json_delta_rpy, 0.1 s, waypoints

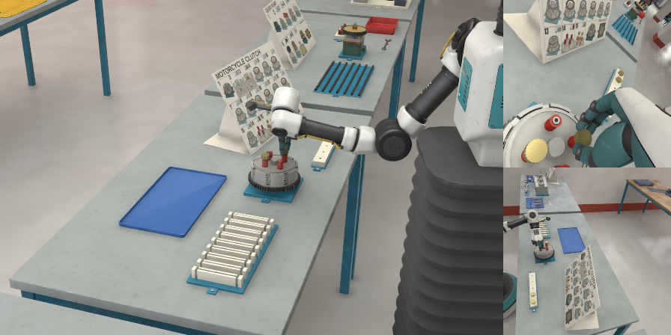R 490 -337 127, 1 0 -100, -15 -99 0, 16, tips 16 30 124, 24 59 125, 7 62 126, -10 42 57, -22 41 52. Base. Camera 481 1543 1054, 5 -88 -47, -100 -6 1

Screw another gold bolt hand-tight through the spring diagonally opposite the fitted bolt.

{"arm": {"position": {"x": -2.8, "y": 0.4, "z": 0.0}, "rotation": {"roll": 0.0, "pitch": 0.7, "yaw": -15.0}, "grip": 0.01, "thumb": {"thumb_x": 0.9, "thumb_y": 19.0, "thumb_z": -6.6}, "index": {"index_x": -2.5, "index_y": -10.8, "index_z": -4.0}, "middle": {"middle_x": -1.0, "middle_y": -13.4, "middle_z": -5.8}, "ring": {"ring_x": -0.3, "ring_y": 0.2, "ring_z": -0.2}, "little": {"little_x": 0.1, "little_y": 0.9, "little_z": -0.9}}, "base": {"forward": 0.4, "left": 0.2, "turn_left": 0.0}}
